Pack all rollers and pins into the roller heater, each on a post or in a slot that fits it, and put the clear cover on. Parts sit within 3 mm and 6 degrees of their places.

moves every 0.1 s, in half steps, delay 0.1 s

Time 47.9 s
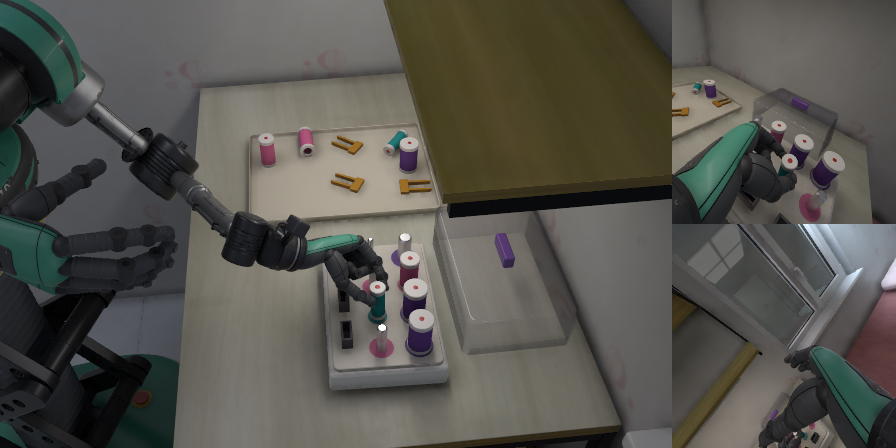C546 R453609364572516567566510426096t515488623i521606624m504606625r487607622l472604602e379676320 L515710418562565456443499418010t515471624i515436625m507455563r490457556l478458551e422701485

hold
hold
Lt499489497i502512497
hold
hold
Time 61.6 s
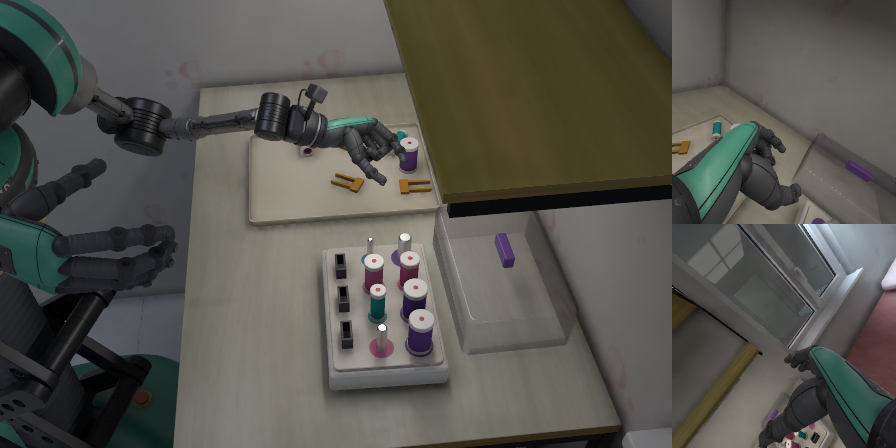C546 R453609364572516567566510426096t515488623i521606624m504606625r487607622l472604602e379676320 L525697482566558452442499419033t515486624i515420626m506456574r490460566l479461559e406701520

L520516602e484480543
L520520602e486478539
L521524600e489478535
L519528596
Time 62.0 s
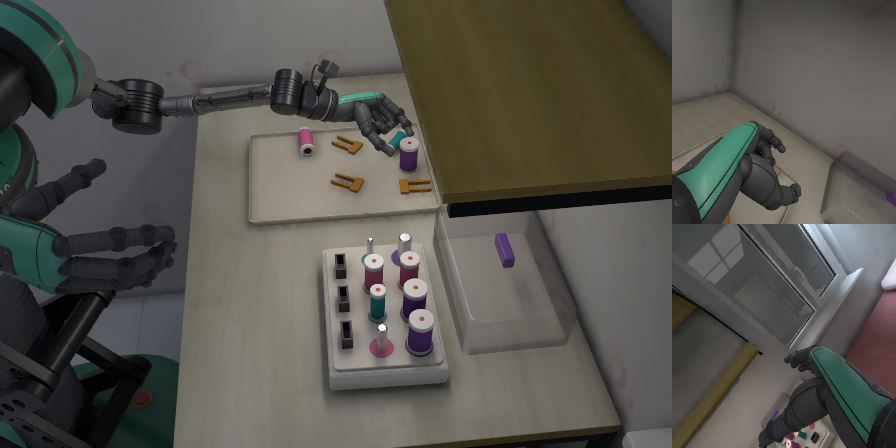C546 R453609364572516567566510426096t515488623i521606624m504606625r487607622l472604602e379676320 L530701507566558453442500418033t515486624i515420626m506456574r490460566l479461559e403696528

L518534587
L514538564
L506542541
L502536518
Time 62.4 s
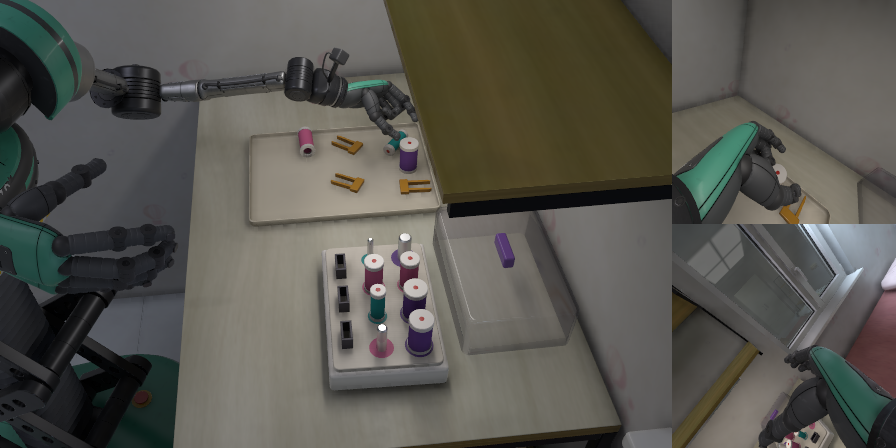C546 R453609364572516567566510426096t515488623i521606624m504606625r487607622l472604602e379676320 L533708521566558453442500418033t515486624i515420626m506456574r490460566l479461559e402693531

L500524504
L500512500
L500504500
hold
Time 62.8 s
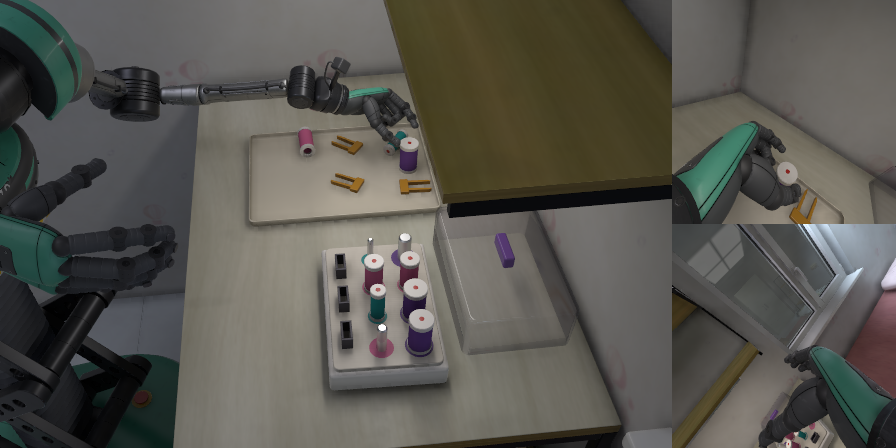C546 R453609364572516567566510426096t515488623i521606624m504606625r487607622l472604602e379676320 L533713522567558453443500418033t515486624i515420626m506456574r490460566l479461559e402694530

hold
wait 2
L505510497
L510522494498500501500
L510532494
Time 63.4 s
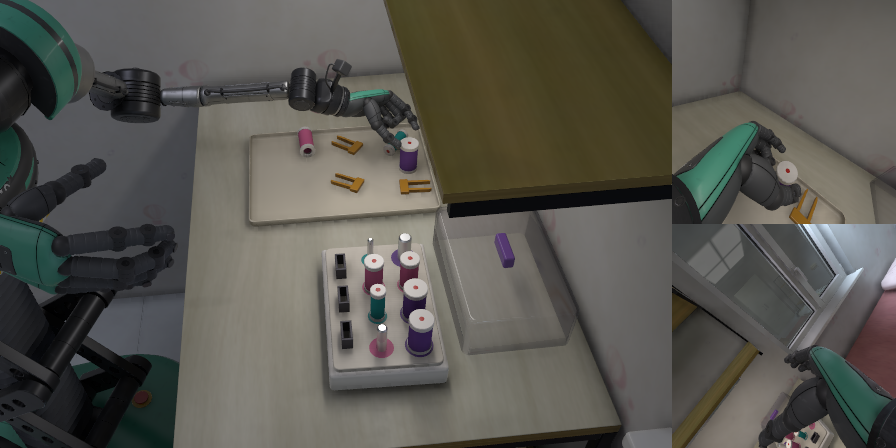C546 R453609364572516567566510426096t515488623i521606624m504606625r487607622l472604602e379676320 L534715521566558453443499418033t515486624i515420626m506456574r490460566l479461559e403695529

L507536496
L503532498499500498500
L500522500
hold
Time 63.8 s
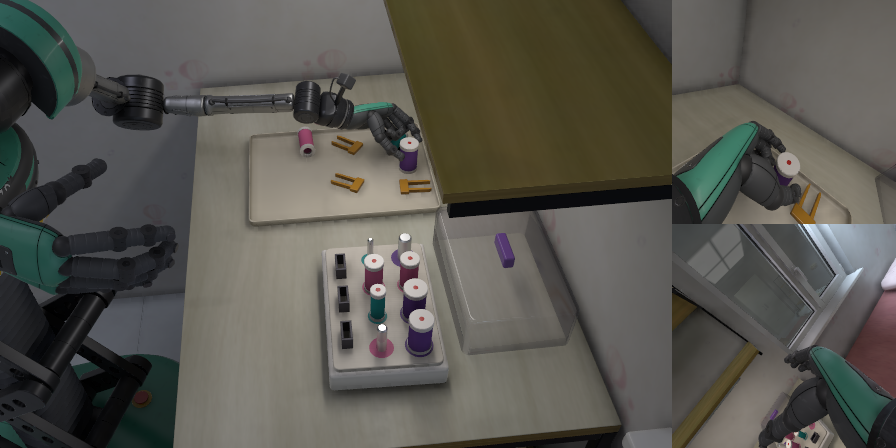C546 R453609364572516567566510426096t515488623i521606624m504606625r487607622l472604602e379676320 L535722521567557452443499418033t515486624i515420626m506456574r490460566l479461559e404697527

L500504500
L500500500
hold
hold
Lt500497500i500503500
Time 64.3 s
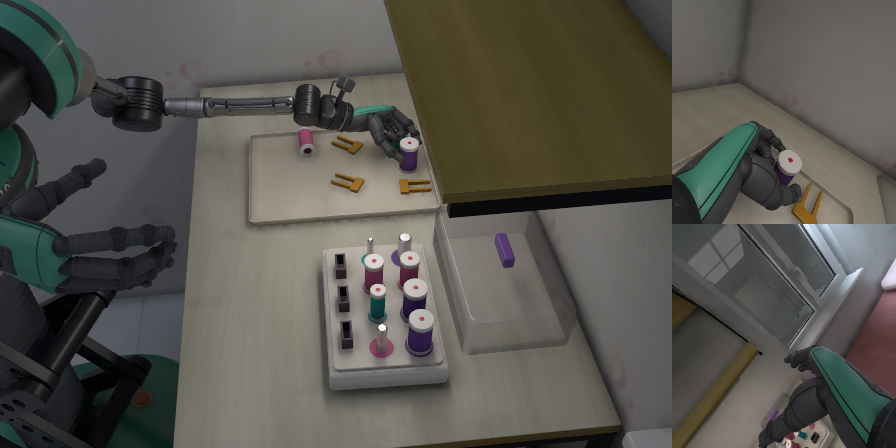C546 R453609364572516567566510426096t515488623i521606624m504606625r487607622l472604602e379676320 L535722521567557452443499418033t515486624i515421626m506456574r490460566l479461559e404697526

Lt500495500i500505500
Lt500495500i500505500
Lt500496500i500506500
Lt500496500i500506500
Lt500496500i500506500
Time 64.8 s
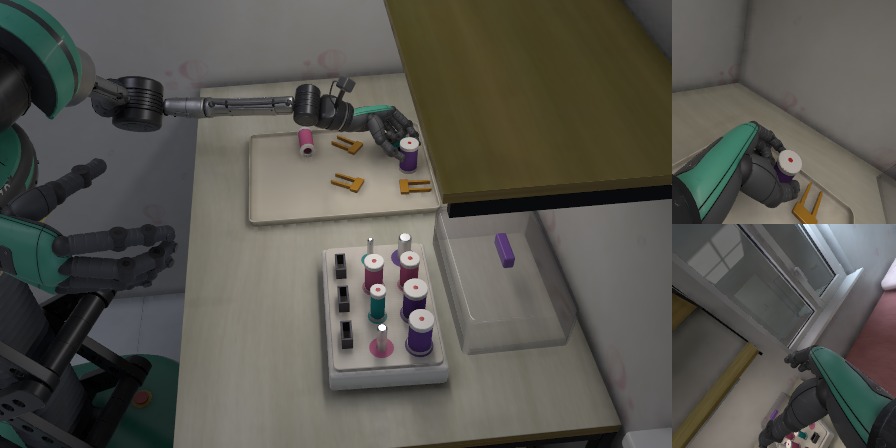C546 R453609364572516567566510426096t515488623i521606624m504606625r487607622l472604602e379676320 L535722521567557452443499418024t515481624i515427626m506456574r490460566l479461559e404697526

Lt500496500i500507500
Lt500499500i500502499
Lt500496499i500506498
Lt500492498i501509497m500500497r500500497l500499498
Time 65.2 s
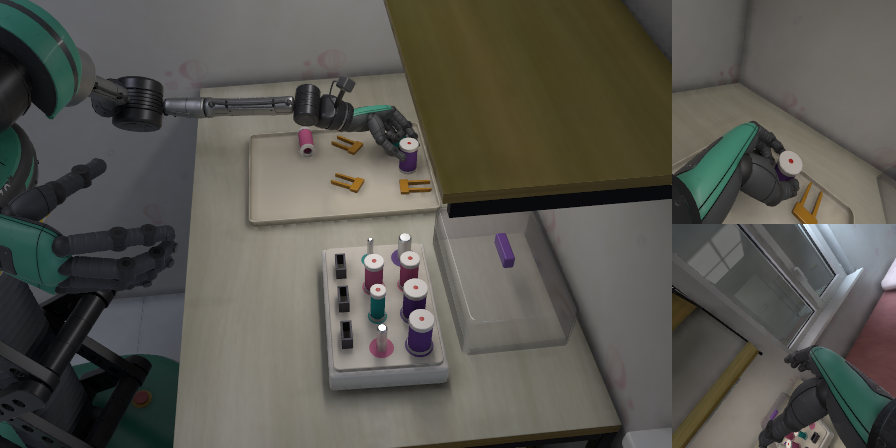C546 R453609364572516567566510426096t515488623i521606624m504606625r487607622l472604602e379676320 L535722521567557452443499418021t515480624i515430625m506456574r490460566l479461559e404697526

L500498500t501488498i502512498l501500497
L500490500t501488498m500500497r500500497e501492509
L499480498i501511498m500500497r500500497l501500497
L497468488m500500497r500500497
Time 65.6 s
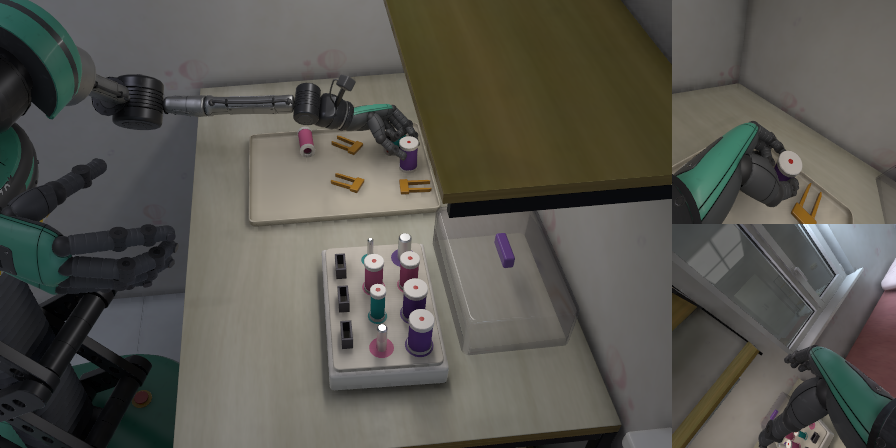C546 R453609364572516567566510426096t515488623i521606624m504606625r487607622l472604602e379676320 L535720521567557452443499418020t515479624i516431626m506456571r490460563l480461556e404696528

L498458473500502500500m500500497l500500498
L496452451500504500500m500500497r500500497l500500498
L493450431500504500500
L492450418500506500500m500500497r500499497l500499498e511508487
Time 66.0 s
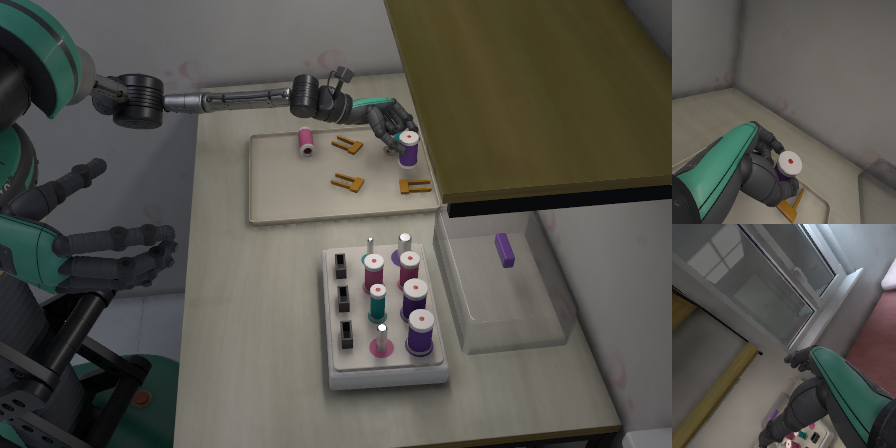C546 R453609364572516567566510426096t515488623i521606624m504606625r487607622l472604602e379676320 L534711511566557451441499419020t515479624i515431625m506456567r490460559l479461554e404697526

L492452411500508500500e516506483
L491454409500508500500m500500497l500499498e520506479
L490456407500506500500m500499498r499499499e522506475
L490460407498506501500
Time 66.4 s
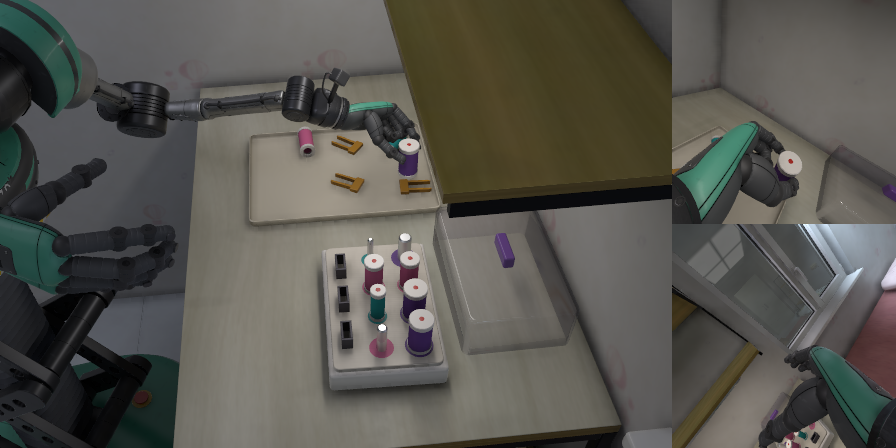C546 R453609364572516567566510426096t515488623i521606624m504606625r487607622l472604602e379676320 L532701491563558448437499422020t515479624i515431625m506456564r490459557l479460552e408698522

L492460406498508501500
L491464405500508500500m500499499r500499499l500499499
L491468405500508500500
L490474403500508500500e529502459
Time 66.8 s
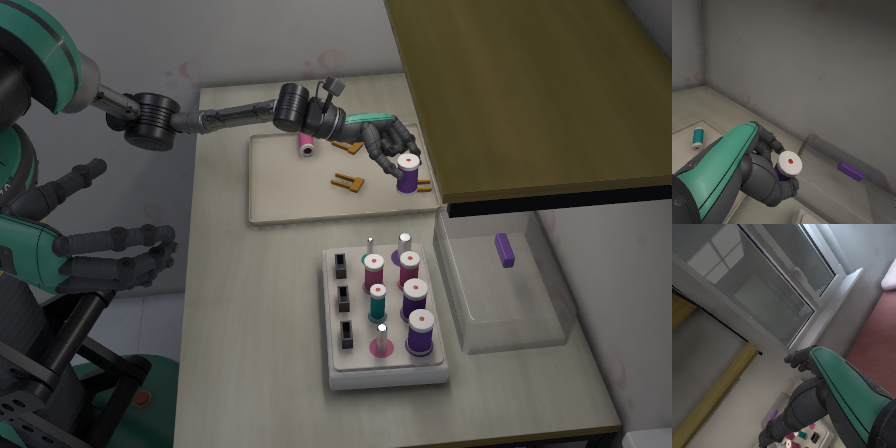C546 R453609364572516567566510426096t515488623i521606624m504606625r487607622l472604602e379676320 L530693471560558445433498426021t515479624i515431625m506455563r490458556l478459551e414700513

L490480403500508500500e529502459
L491488412499506498500e522504459
L492498425499506498500
L494504452500504500500
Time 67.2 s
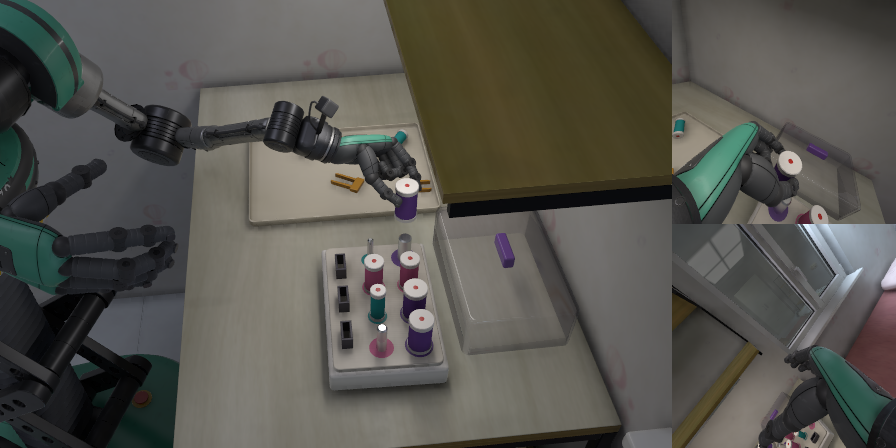C546 R453609364572516567566510426096t515488623i521606624m504606625r487607622l472604602e379676320 L528691452558557442430498429021t515479624i515431625m506454563r490458556l478458551e418701505

L497508476
L499506491
hold
hold
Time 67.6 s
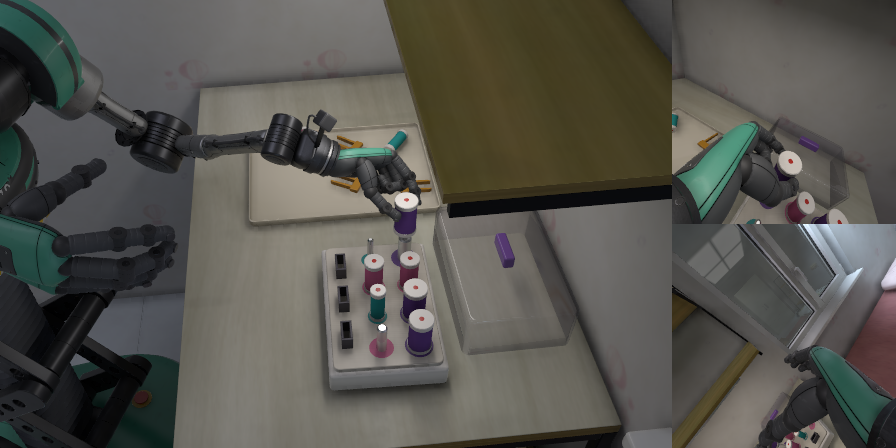C546 R453609364572516567566510426096t515488623i521606624m504606625r487607622l472604602e379676320 L528692449557558441429498429021t515479624i515431625m506454563r490458556l478458551e418702502

L498500501
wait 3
L501504502
L501510502
L501516502
L500520500502500499500
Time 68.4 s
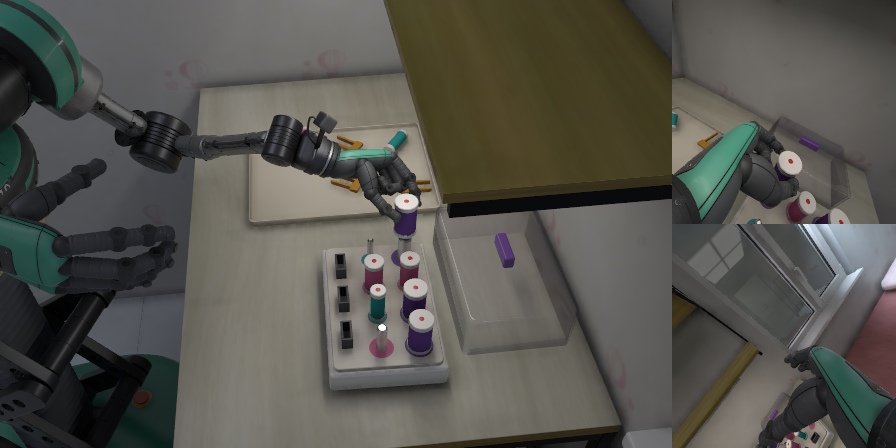C546 R453609364572516567566510426096t515488623i521606624m504606625r487607622l472604602e379676320 L528694449557558442429498429021t515479624i515431625m506454563r490458556l478458551e418702503

L500520500
L500522500
L500524500
L499530498
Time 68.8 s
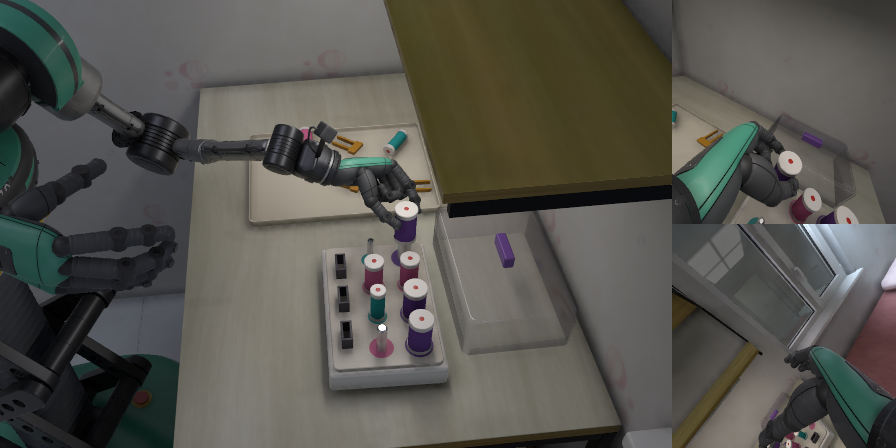C546 R453609364572516567566510426096t515488623i521606624m504606625r487607622l472604602e379676320 L528700449557558442429499429021t515479624i515431625m506454563r490458556l478458551e416703503

L497536499
L498540501e490504506
L500536500
L500528500
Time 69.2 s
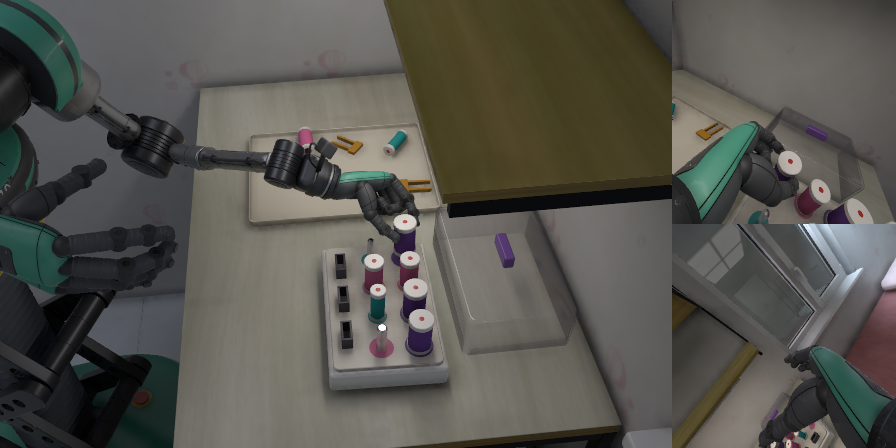C546 R453609364572516567566510426096t515488623i521606624m504606625r487607622l472604602e379676320 L528707449558558442429499429021t515479624i515431625m506454563r490458556l478458551e413704503

L497520499
L498512501
L498506501
Lt499489498r500499500
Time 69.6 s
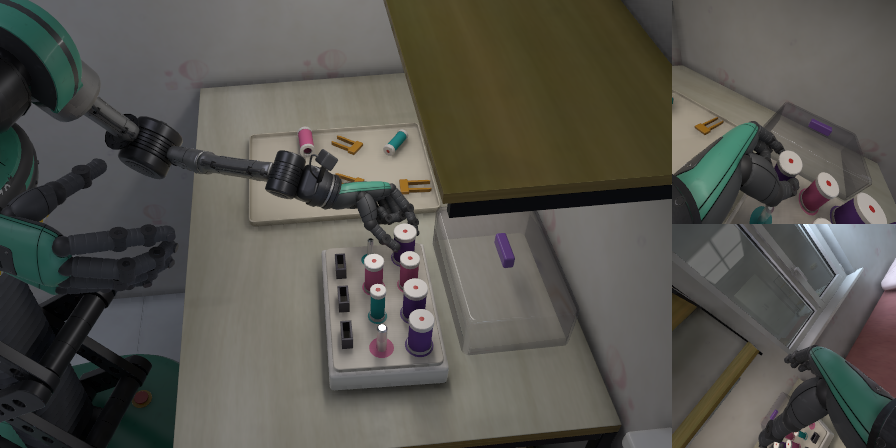C546 R453609364572516567566510426096t515488623i521606624m504606625r487607622l472604602e379676320 L528710449558557442429499429021t516479624i515431625m506454563r490458556l478458551e412705503

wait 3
L500502500t499494499i501506499
L500500500t501500500i500501500
Lt500501500i500499500
L500496500t500502500i500498500
L500488500t500502500i500498500
L499474503t500503500i500497500
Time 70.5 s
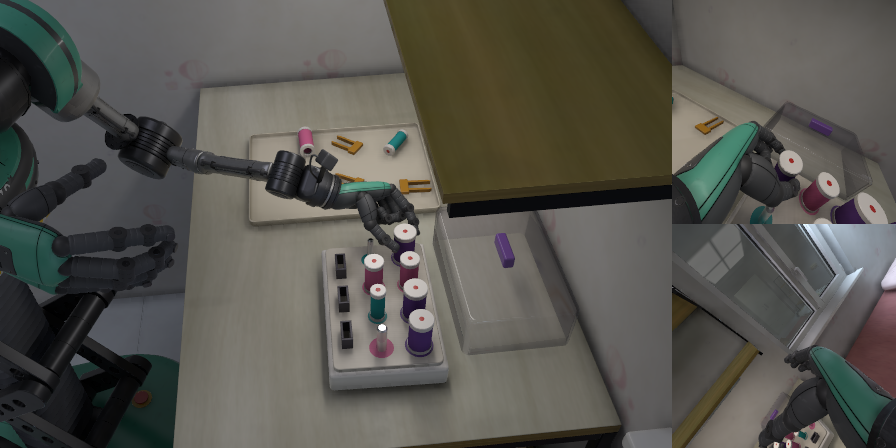C546 R453609364572516567566510426096t515488623i521606624m504606625r487607622l472604602e379676320 L528710449557558442429499429024t516481624i515429626m506454563r490457556l478458550e413705503

L495460508501502502500t500505500i500494500m500501504r500502503l501502502
L491452520501504502500t499503500m500501506r500503504l500502505
L480456545501508502500t499501500r500502506l500501504
L470468570503514501500m500500506r500500504l500501506
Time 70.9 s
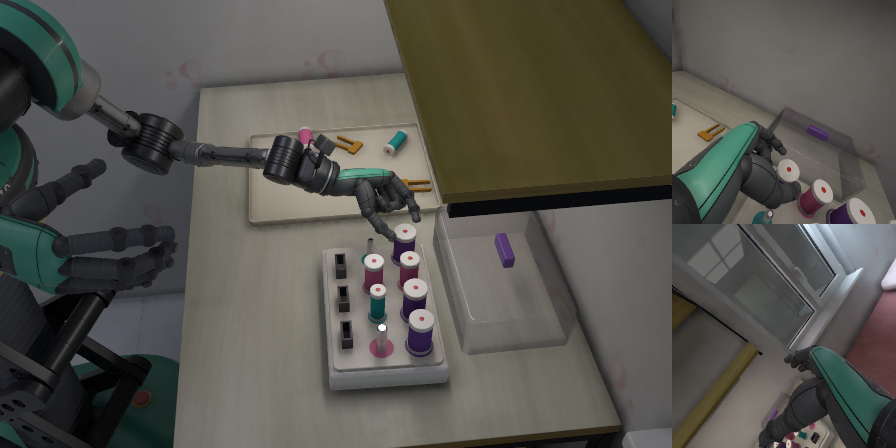C546 R453609364572516567566510426096t515488623i521606624m504606625r487607622l472604602e379676320 L526701452556558441428499431030t516485624i515423626m506456567r490460559l478460554e413703508

L461480589504518502500m500500505r500500503e460470599
L456486597504518502500m500501505r500500502l501501504e449458608
L454490601504520502500r500500502e440450605
L452496602504520502500r500500502e435442596
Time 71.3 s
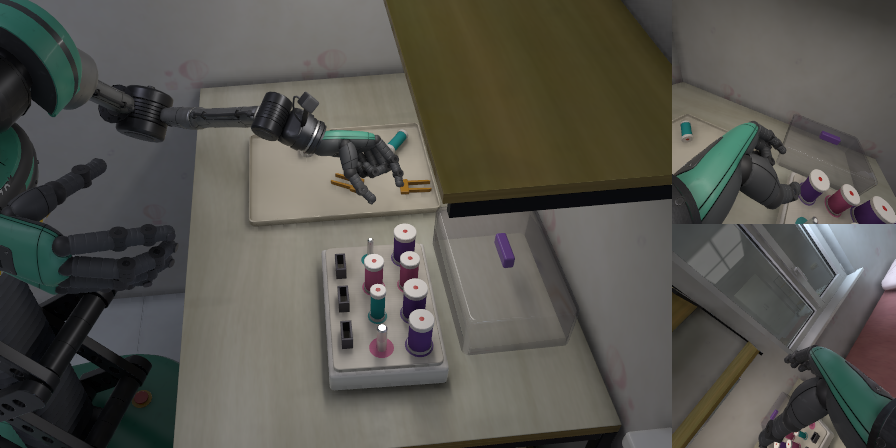C546 R453609365572516567566510426096t515488623i521606624m504606625r487607622l472604602e379676320 L517697471547561436420500440030t515484624i515423626m506456573r490460563l479461559e402695530

L455498603504520502500m500500501r500500502e431436587
L454500601504520502500e432438569
L454506601505520504500e434446552
L455510600505520504500
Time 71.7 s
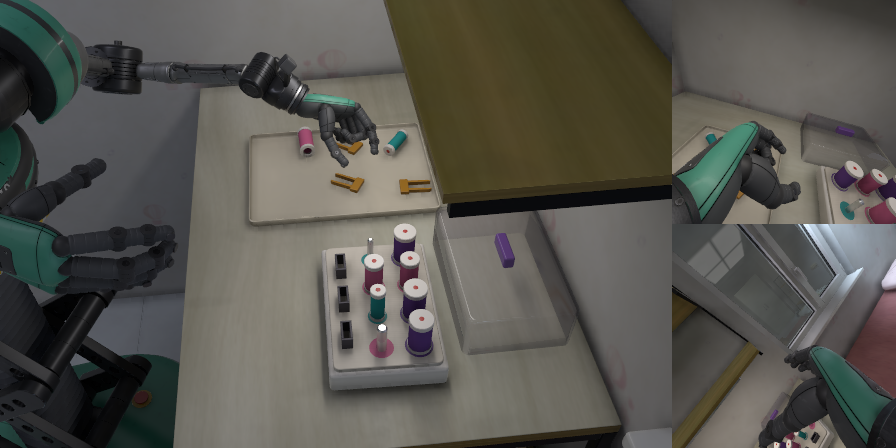C546 R453609364572516567566510426096t515488623i521606624m504606625r487607622l472604602e379676320 L506698495535564432411501455029t515484624i515423626m506456574r490460565l479461559e387682545

L455514600504518502500
L455518600504518502500
L455524600504518502500
L456528597505520501500
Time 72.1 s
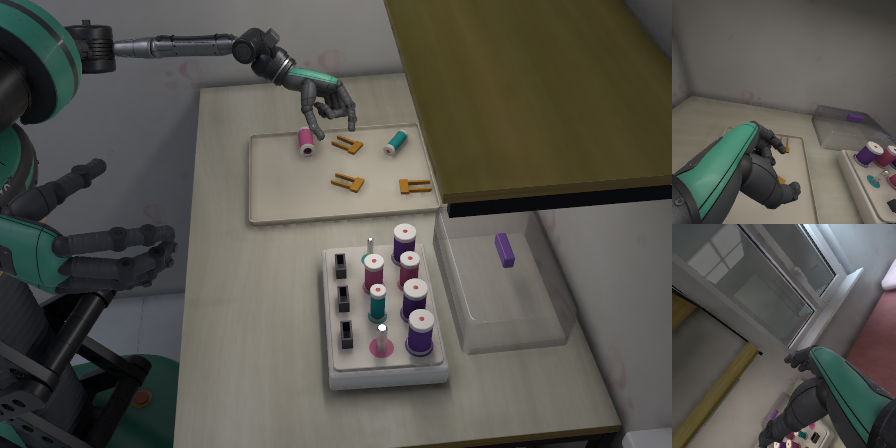C546 R453609364572516567566510426096t515488623i521606624m504606625r487607622l472604602e379676320 L497701514526567430406501466029t515484624i515423626m506456574r490460566l479461559e377679547

L457536594507520503500
L459538593505520504500
L460542588504518502500
L463548581504516502500
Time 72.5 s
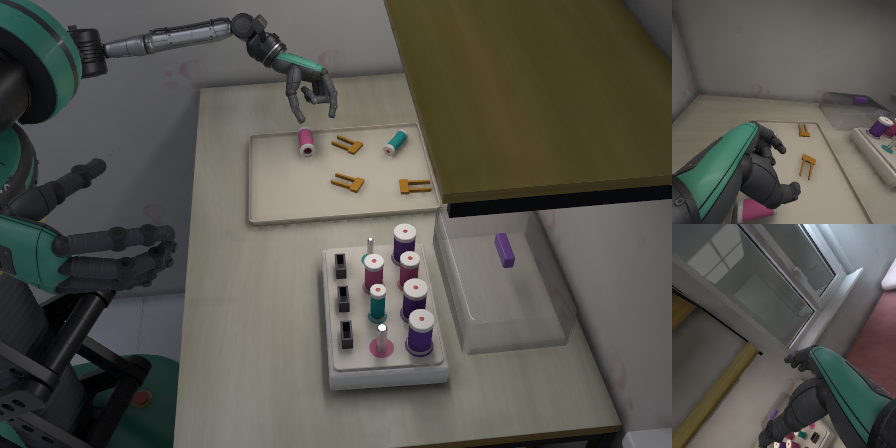C546 R453609364572516567566510426096t515488623i521606624m504606625r487607622l472604602e379676320 L487708534515569429402500479029t515484624i515423626m506456574r490460566l479461559e375682546

L472552562504512502500
L482548539503508501500
L490540518503504501500
L497526507
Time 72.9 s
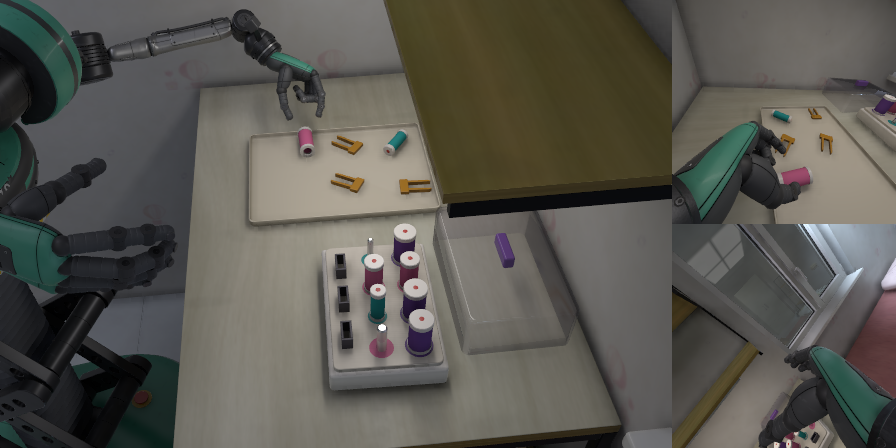C546 R453609364572516567566510426096t515488623i521606624m504606625r487607622l472604602e379676320 L482720546509570430401500487029t515484624i515423626m506456574r490460566l479461559e377684545

L500512500
hold
hold
L500500500
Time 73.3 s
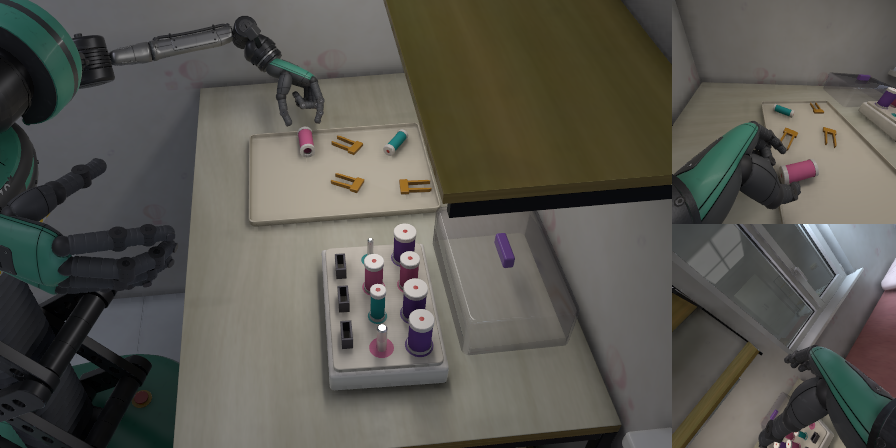C546 R453609364572516567566510426096t515488623i521606624m504606625r487607622l472604602e379676320 L482722546509571430401500487029t515484624i515423626m506456574r490460566l479461559e377684544

hold
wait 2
L501510495
L504522491500502500500
L502532492
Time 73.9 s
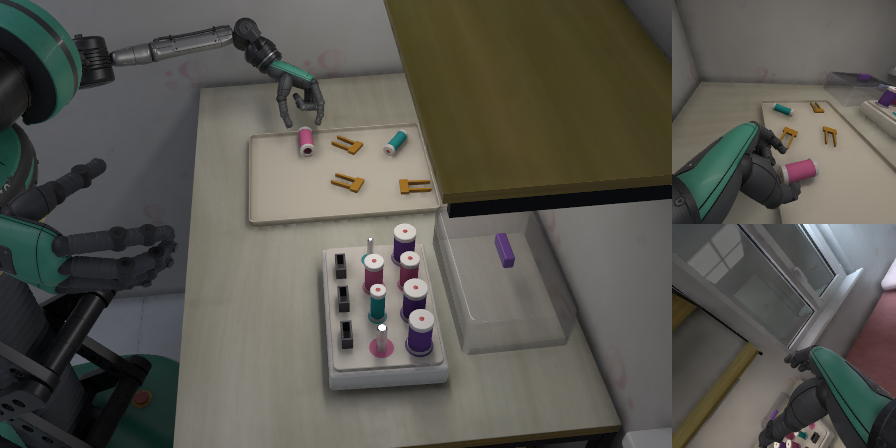C546 R453609364572516567566510426096t515488623i521606624m504606625r487607622l472604602e379676320 L482725545508571430401500488029t515484624i515423626m506456574r490460566l479461559e378685544

L501536495501500497500
L501530497
L499520498500500500500
L498510501
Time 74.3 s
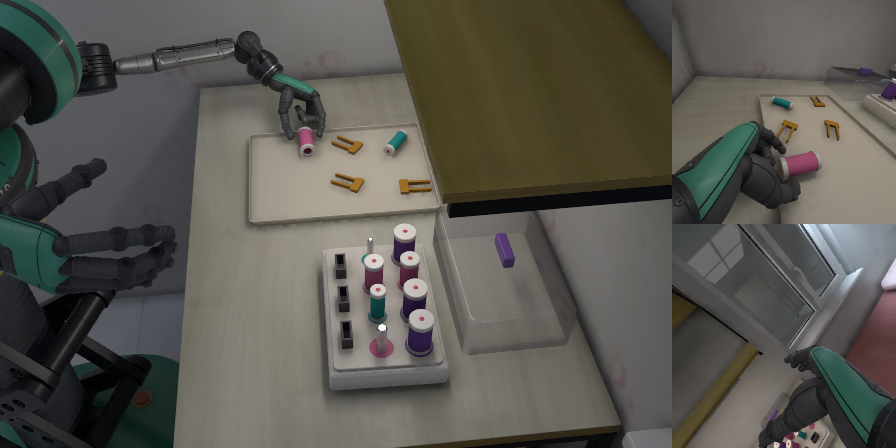C546 R453609364572516567566510426096t515488623i521606624m504606625r487607622l472604602e379676320 L482730544509571430401501488029t515484624i515423626m506456574r490460566l479461559e379687542

hold
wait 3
Lt500495500i500506500
hold
Lt500495500i500506500
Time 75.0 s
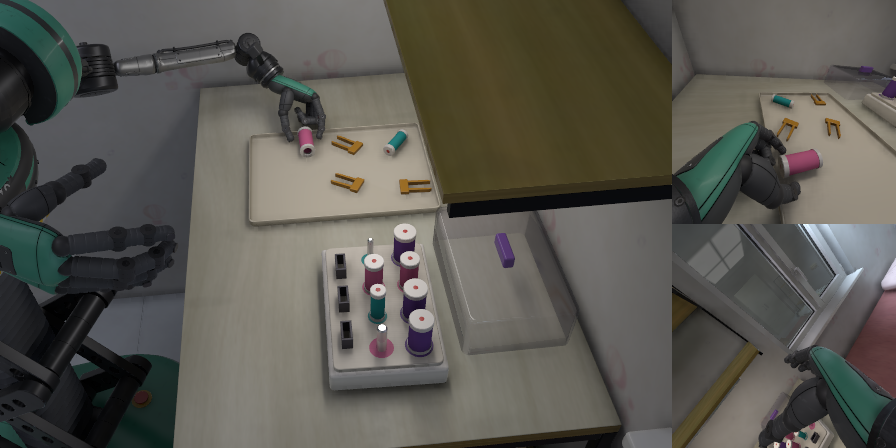C546 R453609364572516567566510426096t515488623i521606624m504606625r487607622l472604602e379676320 L482731545509571430401500488026t515482624i515425626m506456574r490460566l479461559e379687542

Lt500496500i500507500
Lt500496500i500506500
Lt500496500i500507500
Lt499496500i500507500
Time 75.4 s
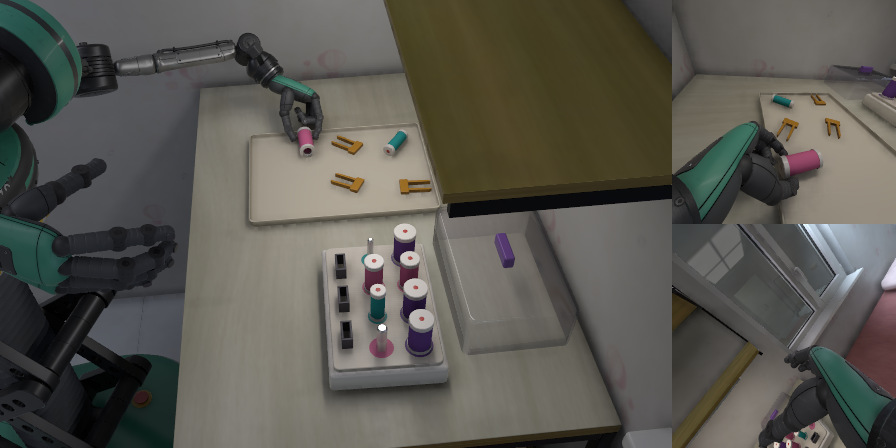C546 R453609364572516567566510426096t515488623i521606624m504606625r487607622l472604602e379676320 L482731545509571430401500488018t515477625i515433626m506456574r490460566l479461559e379687542

Lt500498500i500504499
Lt500493498i501508497m500500498r500500499l500499499
Lt501488497i502511496m500500497r500500497l500500497
Lt501487497l501500497
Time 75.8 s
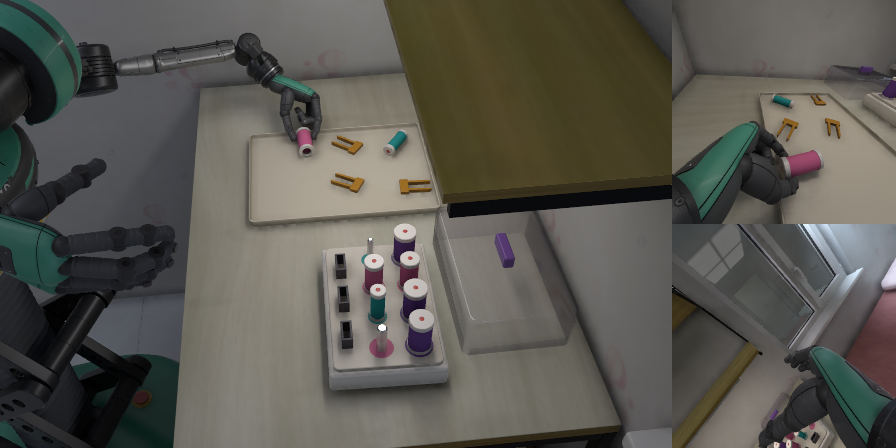C546 R453609364572516567566510426096t515488623i521606624m504606625r487607622l472604602e379676320 L482731545509571430401500488017t515477625i515435625m506456573r490460565l479461559e379687542

Lt501487497i501511497m500500497r500500497l501500497e506520482
L502498499i501511497m500500497r500500497l501499497e512536469
Lm500500497e516540465
L502494499t501488498m500500497r500500497l500500498e512528474
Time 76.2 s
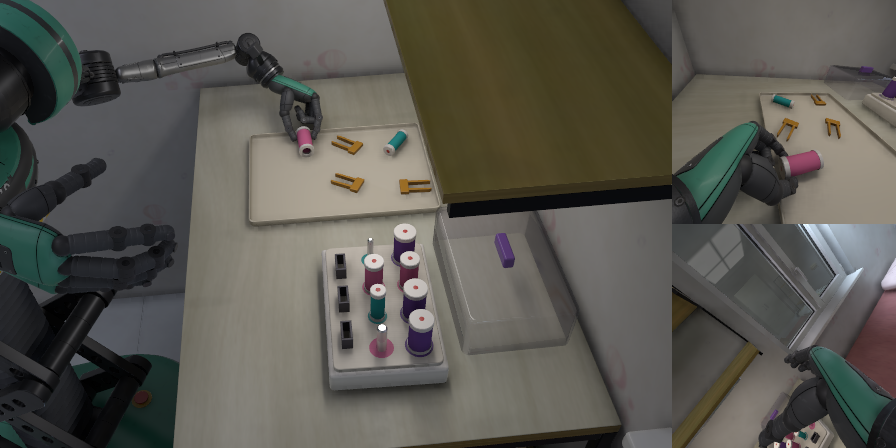C546 R453609364572516567566510426096t515488623i521606624m504606625r487607622l472604602e379676320 L482731545509571430401500488016t515476624i515435625m506456570r490460561l479461555e381693537

L499484498m500500497r500500497l500500498
L502470492501502502500
L505454478502506503500m500500497r499499498l500499498
L512442458503512505500
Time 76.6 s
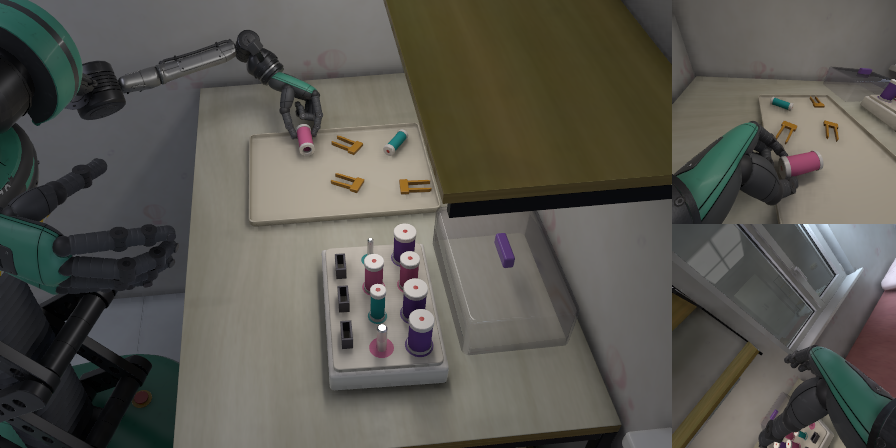C546 R453609365572516567566510426096t515488623i521606624m504606625r487607622l472604602e379676320 L482726543508571430401500489016t515476624i515435625m507456566r491460558l479460553e381693537

L519436435504518507500
L524434420506522510500m500499498r500499499l500499499
L526436412506524510500
L525440407508524509500
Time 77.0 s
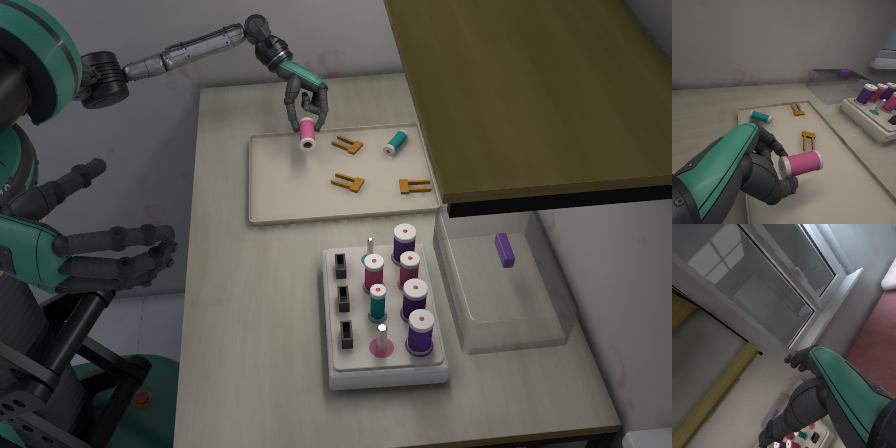C546 R453609364572516567566510426096t515488623i521606624m504606625r487607622l472604602e379676320 L487711526491575434400493505016t515476624i515435625m507455563r490458557l478459551e387688541

L526442404511526507500r500499499
L527446402512528504500
L526448400513530502500
L526454397516530500500
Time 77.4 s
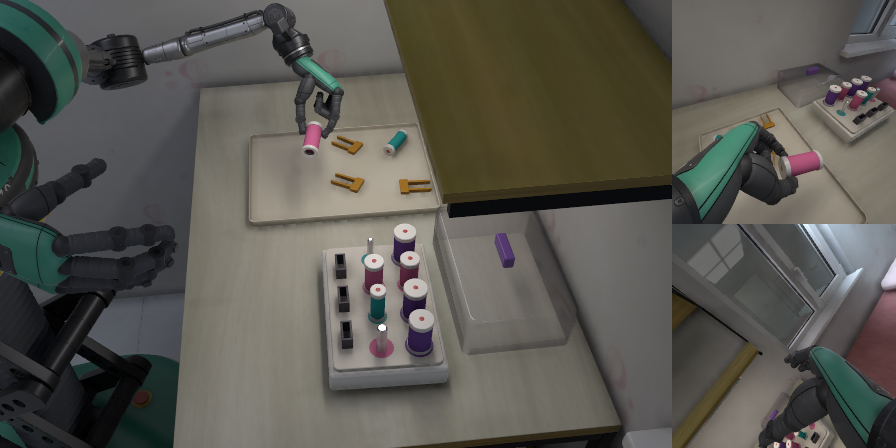C546 R453609364573516567566510426096t515488623i521606624m504606625r487607622l472604602e379676320 L491701508477579443403488522016t515476624i515435625m507455563r490458556l478459551e399680544

L528458396517530497500
L527462394519532493500
L526464393523532491500
L527468390525532487500
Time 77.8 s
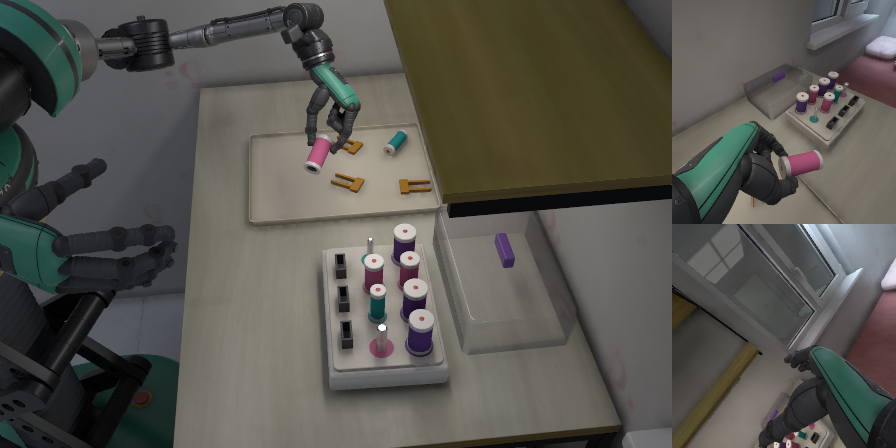C546 R453609364573516567566510426096t515488623i521606624m504606625r487607622l472604602e379676320 L497692483467588465412485544016t515476624i515435625m507455563r490458556l478459551e416673540

L526472388525530483500
L523478385527530479500
L523482385528530476500
L522484386529528471500
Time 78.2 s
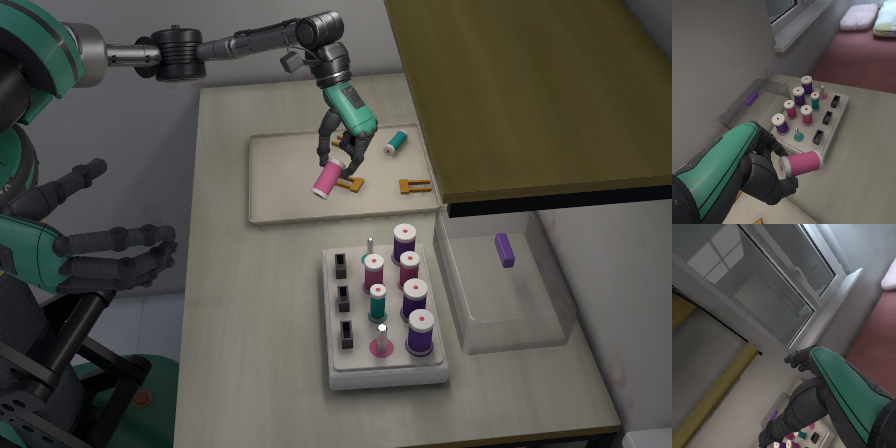C546 R453609364573516567566510426096t515488623i521606624m504606625r487607622l472604602e379676320 L501688463473596488421486559016t515476624i515435625m507455563r490458556l478459551e433673524

L519488385530526468500
L519492385530526465500
L520498387531524462500
L517502389531522458500
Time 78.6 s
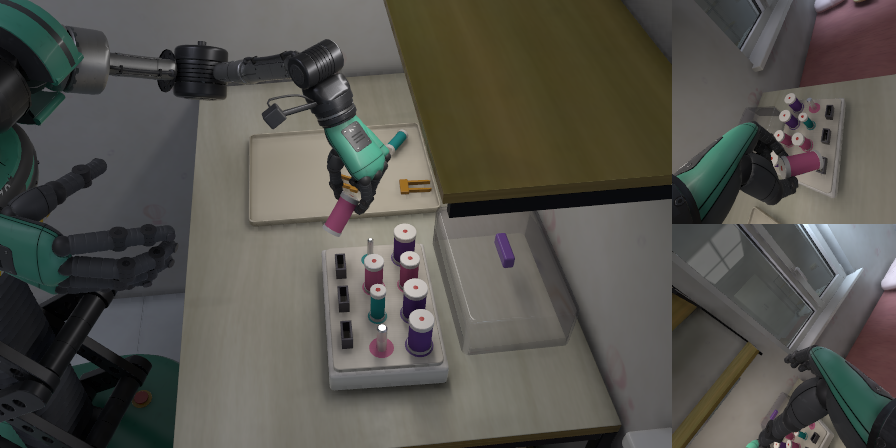C546 R453609364573516567566510426096t515488623i521606624m504606625r487607622l472604602e379676320 L507686437501599516431489572016t515476624i515435625m507455563r490458556l478459551e444670507

L516506392528520455500
L515508395527518453500
L515510397526516451500
L513514406523514453500e506494438
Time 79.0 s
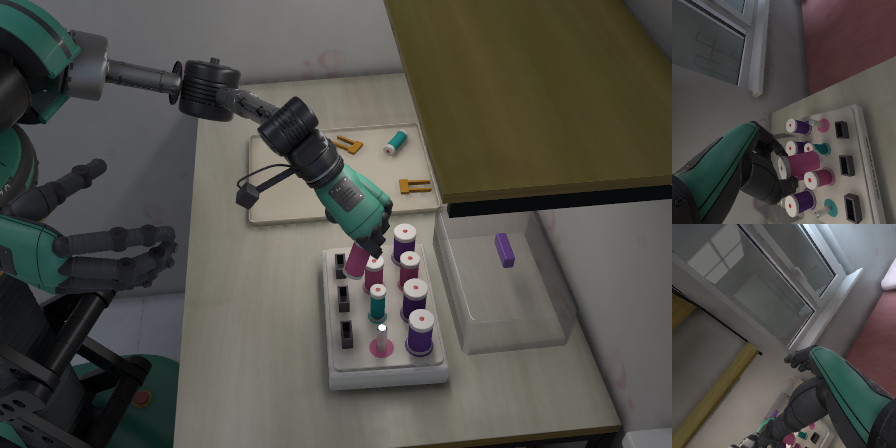C546 R453609364573516567566510426096t515488623i521606624m504606625r487607622l472604602e379676320 L512687417532589533438494578016t515476624i515435625m507455563r490458556l478459551e448669490

L511518418519512458500
L510520443513510468500
L505522466507506481500
L503516486
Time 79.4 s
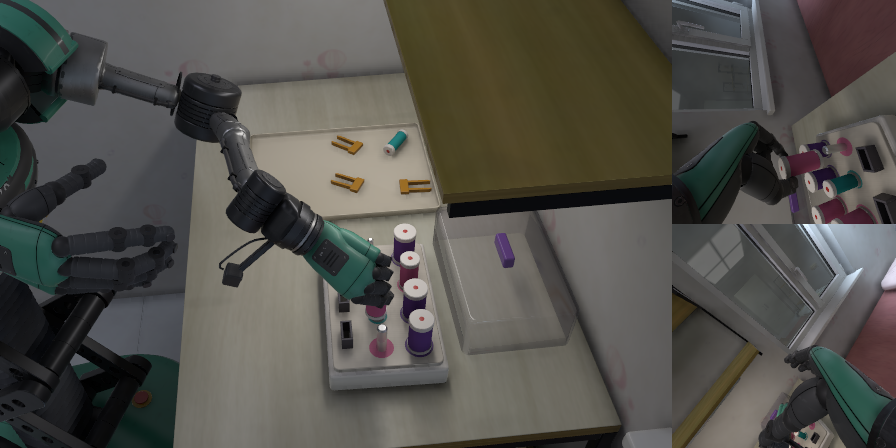C546 R453609364572516567566510426096t515488623i521606624m504606625r487607622l472604602e379676320 L515690401557571540443499582016t515476624i515435625m507455563r490458556l478459551e448669481

Lt501491498i501507499r500499500l500499500
L498502501500500500500t501494499i501504500m500500501r500500501l500500501
Li501505499m500500502r500500502l500500502
Lt501495499m500501503l501501502
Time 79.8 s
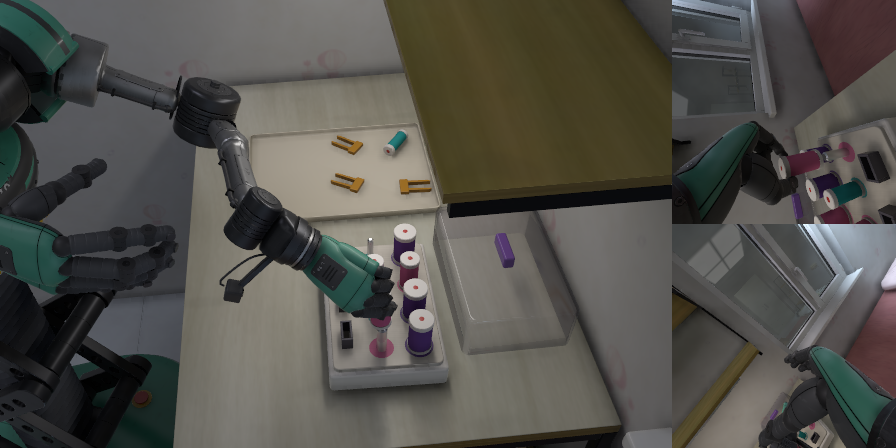C546 R453609364572516567566510426096t515488623i521606624m504606625r487607622l472604602e379676320 L515691401558571541443500582017t515476624i515434626m507455563r490457557l478458551e448669481

Lr500501502
hold
Lt500494499
Lt500493499i500507499
L503502501
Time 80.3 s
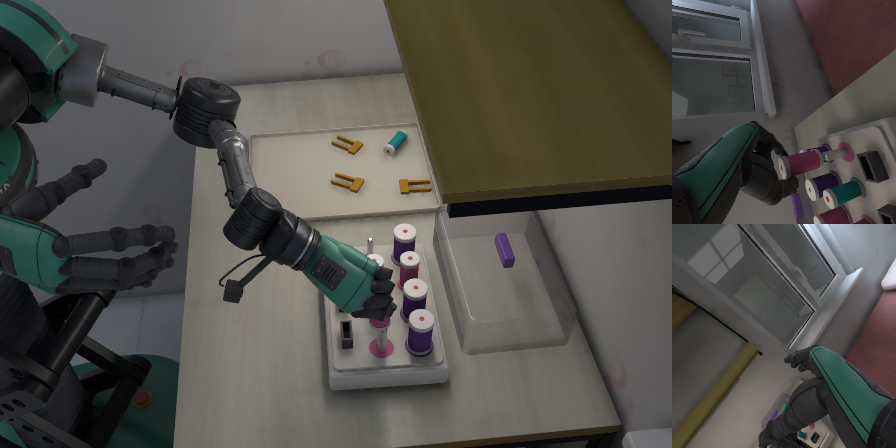C546 R453609364572516567566510426096t515488623i521606624m504606625r487607622l472604602e379676320 L515691401558571540443500582016t516476624i515434626m507456566r490459559l479459553e448669481

L505508501502500499500i501507498r500499499
L505514501i501508498m500499499
L504520500503500501500
L502524499t500492498l500500499
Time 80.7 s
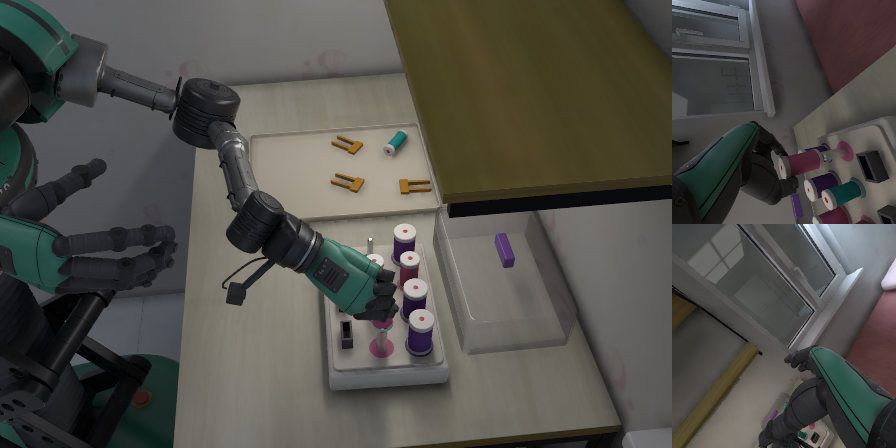C546 R453609364572516567566510426096t515488623i521606624m504606625r487607622l472604602e379676320 L516694401558570541443499582016t516476625i515434626m507456565r490458558l479459553e447670480

L500526500
L500532500i501508498m500500499r499500499
L500540500l500499499
L498542501i501509498
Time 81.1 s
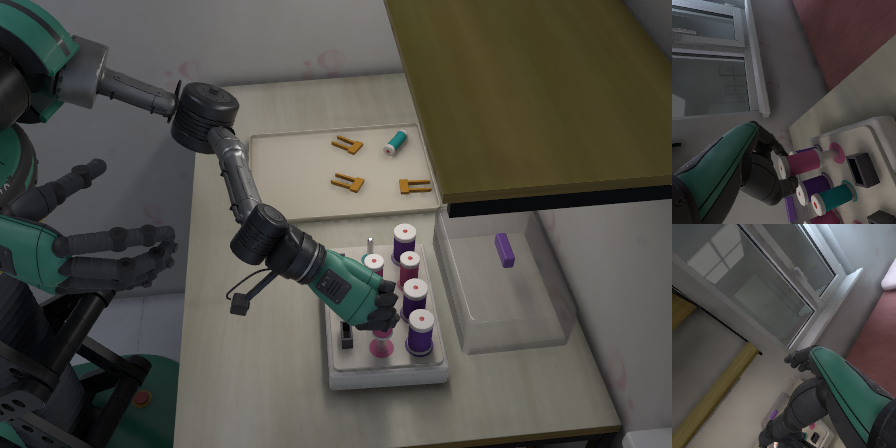C546 R453609364572516567566510426096t515488623i521606624m504606625r487607622l472604602e379676320 L517700401557570542443498582016t515476624i515434626m507455565r490458558l478459552e446673480

L498540501t500491498m500500499r500499499
L500530500
L500518500r500499499
L498510501499502498500i501510497m500500499
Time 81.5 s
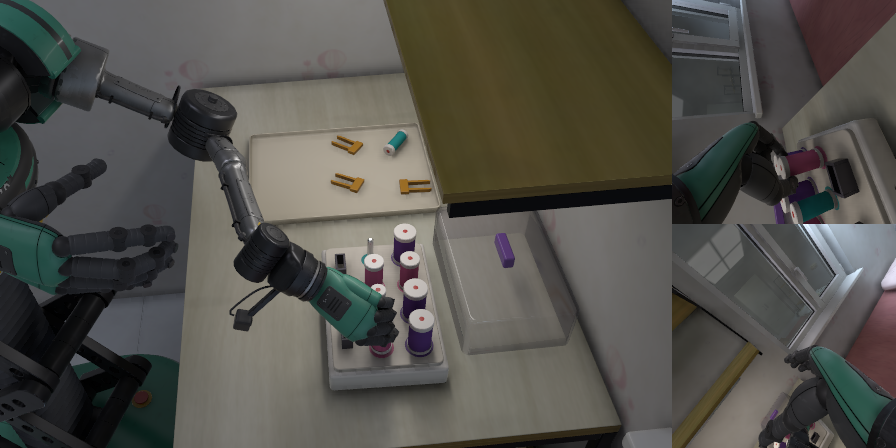C546 R453609364572516567566510426096t515488623i521606624m504606625r487607622l472604602e379676320 L517708401558570542443498582016t515476624i515434626m507455563r490457557l478458551e445675480

Li502510497
Lt501490498i502511497
Lt502489498i502512497
Lr500500499
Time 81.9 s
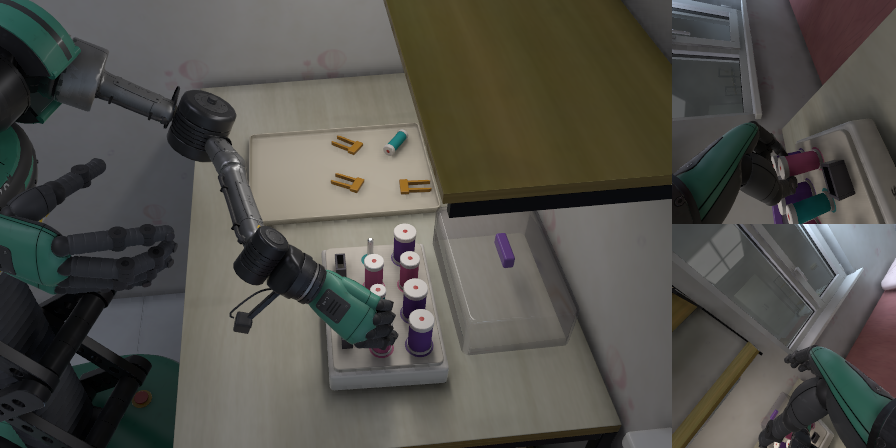C546 R453609364572516567566510426096t515488623i521606624m504606625r487607622l472604602e379676320 L516709401558570541443499582016t514476624i515434625m507455563r490457556l478458551e445676480

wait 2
L501500502t501492498i501508498
L501498502t500498500i500503500
Lt500501500i500499500
L500494500t500502500i500499500
L500486500t500502500i500498500
L501476502t500503500i500498500
